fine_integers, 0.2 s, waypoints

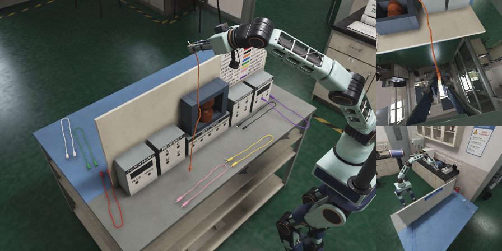R 555 455 1495, 86 12 -50, -14 99 0, 11. Base. Camera -187 1140 2096, 53 -47 -70, -66 -75 0
55456,45482,149537,-1430,20904,847,1093,0,0,0

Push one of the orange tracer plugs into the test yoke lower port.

55467,46404,149637,-1938,20807,1226,0,55,-4,7
